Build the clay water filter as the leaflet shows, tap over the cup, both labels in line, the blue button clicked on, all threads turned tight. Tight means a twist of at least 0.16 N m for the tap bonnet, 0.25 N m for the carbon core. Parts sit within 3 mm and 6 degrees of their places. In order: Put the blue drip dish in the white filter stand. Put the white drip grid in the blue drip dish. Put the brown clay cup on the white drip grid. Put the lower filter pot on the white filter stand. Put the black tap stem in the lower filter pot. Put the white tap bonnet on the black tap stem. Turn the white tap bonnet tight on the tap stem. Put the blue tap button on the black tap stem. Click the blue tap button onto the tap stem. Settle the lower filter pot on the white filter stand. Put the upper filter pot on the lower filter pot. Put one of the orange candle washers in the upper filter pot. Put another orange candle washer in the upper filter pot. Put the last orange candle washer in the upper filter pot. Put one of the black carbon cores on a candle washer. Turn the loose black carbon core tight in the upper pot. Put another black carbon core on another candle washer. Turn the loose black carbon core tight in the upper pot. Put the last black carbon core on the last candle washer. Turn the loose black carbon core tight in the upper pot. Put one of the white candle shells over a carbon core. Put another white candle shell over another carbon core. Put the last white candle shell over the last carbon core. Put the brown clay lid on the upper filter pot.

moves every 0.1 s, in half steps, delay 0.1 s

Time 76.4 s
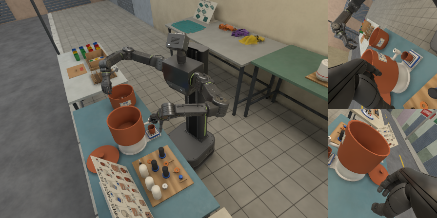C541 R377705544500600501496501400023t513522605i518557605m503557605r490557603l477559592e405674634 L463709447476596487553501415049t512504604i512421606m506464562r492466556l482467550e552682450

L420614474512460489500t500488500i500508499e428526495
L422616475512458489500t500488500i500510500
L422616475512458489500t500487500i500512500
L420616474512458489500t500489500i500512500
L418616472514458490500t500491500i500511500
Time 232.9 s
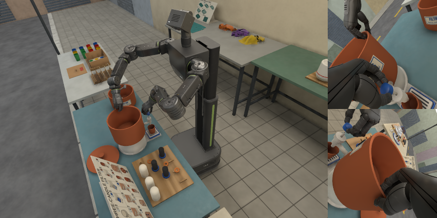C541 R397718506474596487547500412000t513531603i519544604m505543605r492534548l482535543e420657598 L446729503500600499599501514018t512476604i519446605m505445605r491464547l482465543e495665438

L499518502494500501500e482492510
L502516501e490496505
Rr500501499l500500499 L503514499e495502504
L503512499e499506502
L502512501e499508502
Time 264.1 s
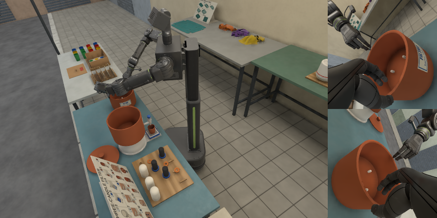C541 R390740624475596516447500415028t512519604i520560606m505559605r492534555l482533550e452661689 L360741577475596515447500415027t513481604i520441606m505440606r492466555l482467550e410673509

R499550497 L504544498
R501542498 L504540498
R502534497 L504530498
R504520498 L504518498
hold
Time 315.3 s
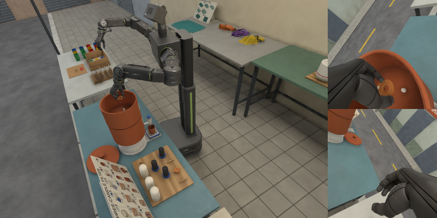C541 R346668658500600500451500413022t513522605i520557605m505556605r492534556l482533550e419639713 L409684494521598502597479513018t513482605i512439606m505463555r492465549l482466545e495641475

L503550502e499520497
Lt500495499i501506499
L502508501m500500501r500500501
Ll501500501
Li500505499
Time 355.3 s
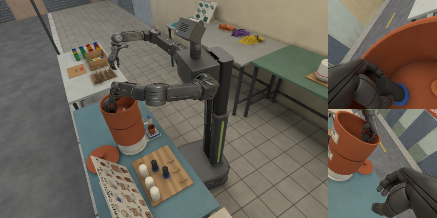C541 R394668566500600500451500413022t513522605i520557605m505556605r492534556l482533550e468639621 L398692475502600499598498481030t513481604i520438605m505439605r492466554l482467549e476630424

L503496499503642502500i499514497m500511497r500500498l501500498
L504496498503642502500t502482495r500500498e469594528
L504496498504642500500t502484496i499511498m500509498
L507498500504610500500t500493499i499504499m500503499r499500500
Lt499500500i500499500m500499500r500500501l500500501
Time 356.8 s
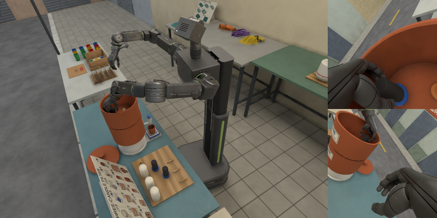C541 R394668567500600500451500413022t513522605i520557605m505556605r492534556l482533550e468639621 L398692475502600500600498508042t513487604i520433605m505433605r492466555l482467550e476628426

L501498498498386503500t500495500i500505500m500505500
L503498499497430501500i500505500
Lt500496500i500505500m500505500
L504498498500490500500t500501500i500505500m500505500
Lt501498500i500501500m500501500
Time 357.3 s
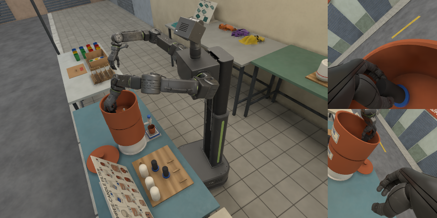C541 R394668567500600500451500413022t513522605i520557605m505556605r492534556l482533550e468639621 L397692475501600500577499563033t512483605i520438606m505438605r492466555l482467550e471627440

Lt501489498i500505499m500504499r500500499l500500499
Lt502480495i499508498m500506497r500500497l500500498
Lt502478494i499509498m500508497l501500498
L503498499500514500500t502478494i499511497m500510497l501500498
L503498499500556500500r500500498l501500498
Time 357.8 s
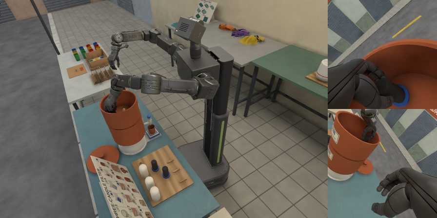C541 R394668566500600500451500413022t513522605i520557605m505556605r492534556l482533550e468639621 L397692475500600500577500564029t512481604i520440605m505440605r492466553l482467548e471627441

L503498499500598500500r500500498l500500498e523506425
L504498500500628500500r500500498l500500498
L504498500502640501500e528532409
L504498500502642501500r500500498l500500498
L504498500502644501500
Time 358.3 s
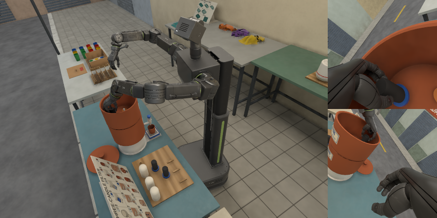C541 R394668566500600500451500413022t513522605i520557605m505556605r492534556l482533550e468639621 L397692475502600499599498484029t512481604i521440605m505440605r492466550l482467545e476631424

L504498498502642501500
L504498498503644502500t503479494i498511498r499499498l500499499
L504498498503644502500
L504498498503632502500t501486497i499507499m500506498r500500499
L506498499503594502500t499497499i500502499m500501499r501501501l500501500
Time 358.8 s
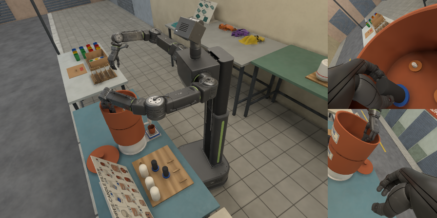C541 R394668566500600500451500413022t513522605i520557605m505556605r492534556l482533550e468639622 L397692475501600499547498412029t514481604i520440606m505440605r492466548l482466544e474647421

L506498499502538501500t498501500i500500499m500499500
L506498499499464502500t498501500i500499500m500498500e516482470
L506498499497406501500t499501500i500498500m500498500
L506498499499372502500t499502500i500497500m500497500
L506498501502362501500t500506500i500494500m500494500r500500501l500500501
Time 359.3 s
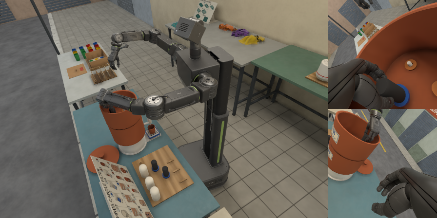C541 R394668566500600500451500413022t513522605i520557605m505556605r492534556l482533550e468639622 L397692475501600498550498413034t512484604i521437605m505437605r493467549l482467544e473649424

L505498503502362504500t500505500m500495500r499500502l500500503e518400504
L503498502502362504500i499497500m500497500r499499504l501501503
L502498501502360504500r499500503l500500504
L500498500501358503500t501497500i499503500m500503500r500500505l500500504
L499496497501356503500t501493500r500500503
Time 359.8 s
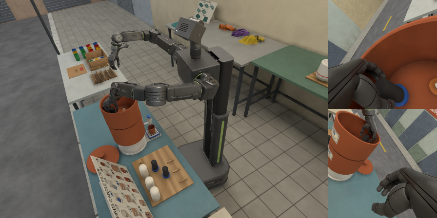C541 R394668567500600500451500413022t513522605i520557605m505556605r492534556l482533550e468639621 L398692475501600500600499495044t512489604i520433605m505433605r492467553l482468548e477630424

L501496498499366502500t501497500m500502500
L503496499499404502500t500495500i500505500m500505500
L504498500499456502500t500501500
L506498499499530502500i500505500m500505500
L505500496500588500500t500499500i501500500m501500500
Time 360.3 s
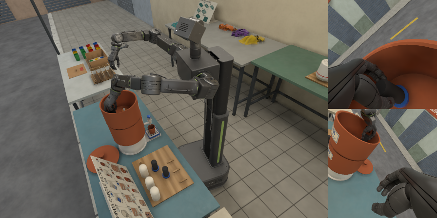C541 R394668567500600500451500413022t513522605i520557605m505556605r492534556l482533550e468639621 L397692476500600500580500561033t512484605i520439605m505438605r492467555l482468550e471627440

L507500497500626500500t501491498i500503499m500503499r500500499l500500499e529518408
L507500497500640500500t501483497i499506499m500506498r500500498l501500498
L506498499500644500500t501479495i499510498m499510497r500500497
L504498498502644501500i499511498l501499498
L502498497502642501500i499513497m500512497r500500498l501500498
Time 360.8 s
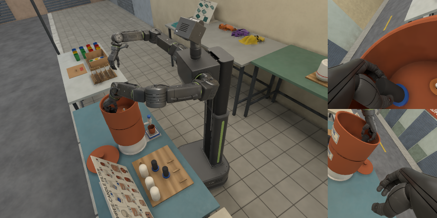C541 R394668566500600500451500413022t513522605i520557605m505556605r492534556l482533550e468639621 L398692475502600499597498476029t513480604i520439605m505439605r492466553l482467548e476632423

L502496497503642502500r500500498
L502498497503644502500r500500498l500500498
L504498498503636502500t500486497i499508499m500507498
L506498499504598500500t499496499i500502499m500502499r500500501l500500501
L506498499502544501500t499500500i500499500m500499500e478508543
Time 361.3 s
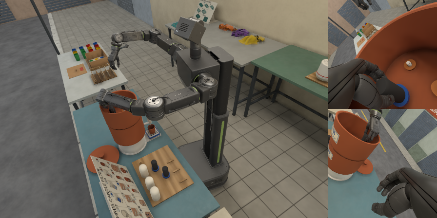C541 R394668567500600500451500413022t513522605i520557605m505556605r492534556l482533550e468639622 L397692475500600499532499405029t515481605i520439606m505440605r492467550l482467546e472650424

L506498499500470500500t499501500i500499500m500498500
L506498499497412501500t499501500i500498500m500498500
L506498499499374502500t499502500i500497500m500497500e542438432
L504498500502362501500t500506500i499495500m500495500r500500501
L505498503503358502500i499495500m500495500r500500502l500500501
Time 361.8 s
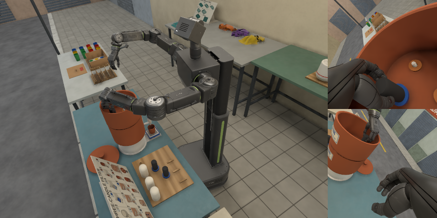C541 R394668566500600500451500413022t513522605i520557605m505556605r492534556l482533550e468639622 L397692475501600498565498424035t513484605i520436605m505436605r492467552l482467547e474647421

L503498502503358502500t499504500i500497500m500497500e506398536
L503496502502358504500l500500501
L500496500500356504500t499498500i500503500m500503500r500500502l500500502
L499496497498356503500t500493499m500503499
L499496497498364503500t500497500m501503500
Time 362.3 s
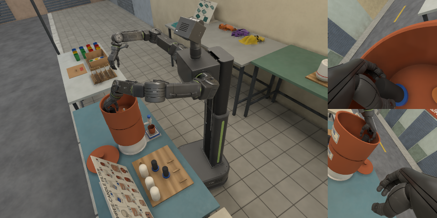C541 R394668567500600500451500413022t513522605i520557605m505556605r492534556l482533550e468639621 L398692475501600500599499515042t512488605i520434605m505434605r492467555l482467549e476628427

L501496498499404502500t500495500i500505500m501505500
L503498499499446502500t500500501i500505500
Lt500501500i500505500m500505500
L506498499t500498500i500501500m500501500
Lt501490498i500503499m499504499r500499499l500500499
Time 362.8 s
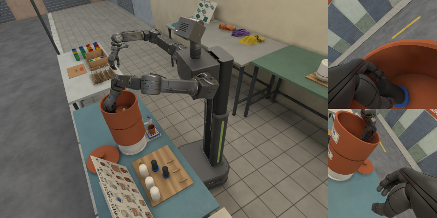C541 R394668566500600500451500413022t513522605i520557605m505556605r492534556l482533550e468639621 L397692475500600500577500564033t512485605i520440606m506439605r492467555l482467550e471627440

L504498500t502481496i499507498m499507497r500500497l500500498
Lt502479494i499510497m499510496l501500498
Ll501500498
L503498499500528500500t502480495i499511498m500511497r500500498l501499498
L501498498500572500500r500500498
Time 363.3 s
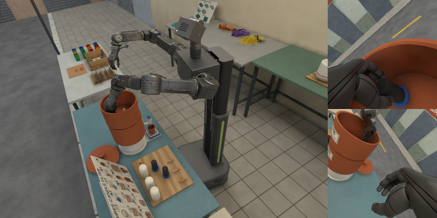C541 R394668566500600500451500413022t513522605i520557605m505556605r492534556l482533550e468639621 L397692475500600500577500563029t512481604i520440605m505440605r492467553l483467548e471628441

L504498498500614500500r500500498l500500498e528508414
L504498498500636500500r500500498l500500498
L506498499500642500500
L504498498502642501500t501480494r500500498l500500498
L504498498502642501500
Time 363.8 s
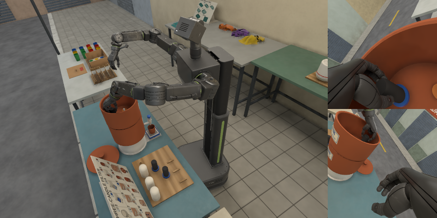C541 R394668566500600500451500413022t513522605i520557605m505556605r492534556l482533550e468639621 L397692475501600499599498486029t513481604i520440605m505440605r492467550l482467545e476630425

L502498497502642501500
L502498497502644501500t500480494r499499499l500499499
L502498497503644499500t500481495m500509497
L504498498504618500500t499491498i499505499m500504499
L506498499504574500500t499500500i499500500m500499500r501501501l500501500
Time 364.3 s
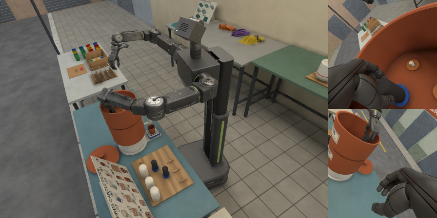C541 R394668567500600500451500413022t513522605i520557605m505556605r492534556l482533550e468639622 L397692475501600498540498408029t514482604i520440605m505440605r492466548l482466543e473648423

L506498499502506501500t499501500i500499500e496498507
L504498498500438500500t499501500i500498500m500498500e525474452
L505498496498390499500t499501500i500498500m500498500
L507498500500366500500t500503500i500497500m500496500
L506498501501360503500t500505500i500495500m500494500r499500503l500500501e529404480
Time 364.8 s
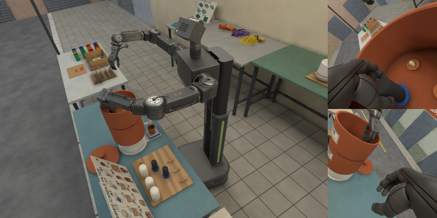C541 R394668566500600500451500413022t513522605i520557605m505556605r492534556l482533550e468639621 L397692475501600498556498417034t513484605i520437606m505438605r493467549l482467543e473648423

L505498503502362504500t499504500i500495500l500500503
L503498502502362504500i500497500m500498500e499406551
L502498501502360504500r500499503
L500498500501358503500t500496500i500502500m500501500r500499504l500500504e470470585
L499496497499356502500t500489499i499505499m500504499r500499502l501500503
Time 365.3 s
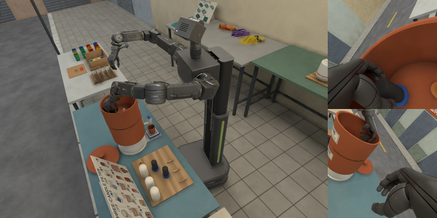C541 R394668566500600500451500413022t513522605i520557605m505556605r492534556l482533550e468639621 L398692475501600500600499503043t513488605i520432606m505433605r492467553l482467546e476629425

L501496498499378502500t500495500i500505500m500505500r500500502l501500503
L503498499499420502500t500496500i500505500m500505500
L504498500499486502500t501501500i500504500m500504500l500500501
L504500498500556500500i500505500m500505500e513498461
L505500496498606499500t501494499i500503499m500502499
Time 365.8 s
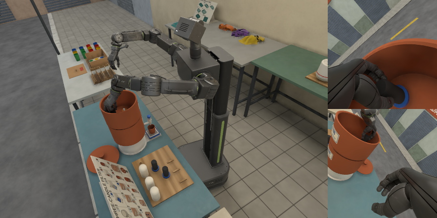C541 R394668567500600500451500413022t513522605i520557605m505556605r492534556l482533550e468639621 L397692475500600500581500558033t512484605i520439605m505438605r492466555l482467550e471629439

L507500497500632500500t501486497i499505499m500505498r500500498l500500498
L508498498500642500500t501481496i499506499m500506498
L506498499502644501500t500482496i499509498m500507498r500500497l501500498
L504498498502644501500t500482495i499511497m500509497l501500498
L502498497502644501500m500510497r500500498
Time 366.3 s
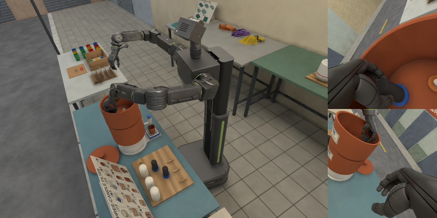C541 R394668566500600500451500413022t513522605i520557605m505556605r492534556l482533550e468639621 L398692475501600499595498468029t513481604i520439605m504439605r492467553l483467548e477633422

L502498497503644499500r500500498l500500498
L502498497504644500500r500500498l500500498
L504498498504622500500t499491498i499505499m500505499r500500499l500500499
L506498499506580501500t499500500i500501500m500499500r500500501l500500501e465520568
L506498499503514499500t499501500i500499500
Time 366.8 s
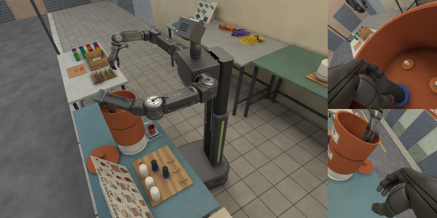C541 R394668567500600500451500413022t513522605i520557605m505556605r492534556l482533550e468639622 L397692475500600499527499404029t515481604i520439605m504440605r492467551l482467545e472651426

L504496498500444500500t499501500i500498500m500498500
L504498498500392500500t499501500i500498500m500498500
L506498499502366501500t499502500i500498500m500497500
L506498501503358502500t500505500i500495500m500495500r500500501l500500501e529406476
L507498504503358502500t499505500i500495500m501497500r500500502
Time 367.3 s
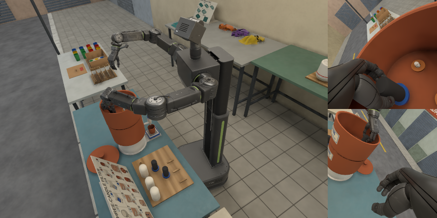C541 R394667566500600500451500413022t513522605i520557605m505556605r492534556l482533550e468639621 L397692474501600498571498429036t513484604i520435605m504436605r492467552l482467547e475646420

L504496505503358502500i500497500m501498500l500500501
L501498503501358503500i499500500l500500501
L498496499501356503500t500497500i500501500m500501500r500499502l500500502e472450598
L499496497499354502500t500490499i500504500m500504500r500499501l500500501
L501494498498378503500t500495500i500505500m500505500r500500501l500500502
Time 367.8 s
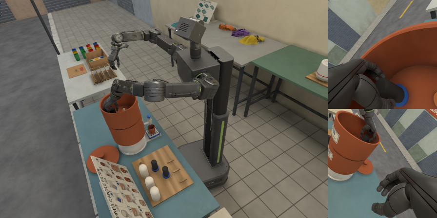C541 R394668566500600500451500413022t513522605i520557605m505556605r492534556l482533550e468639621 L397692475501600500597499524041t513487604i520432605m505434605r492466555l482467549e475628429

L503496499499420502500t500496500i500505500m500505500
Lt501501500i500505500m500505500
Li500505500m500504500
L504500498498496499500t501500500i500502500m501500500
Lt501491498i500502499m500502499l500500499
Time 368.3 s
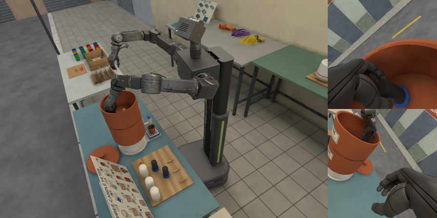C541 R394668566500600500451500413022t513522605i520557605m505556605r492534556l482533550e468639621 L397692475500600500577500564033t512485604i520440605m505440605r492466555l482467550e471627441

Lt501485497i499504499m500504498r500500498l501500498
L504498500500500500500t501483497i499505499m499507498
L503498499500508500500i499507499m500508498r500500497l501500498
L503498499502546501500i499508499m500509498l500500498
L503498499500590500500t501485496i499508498r500500498l500500498e523500429
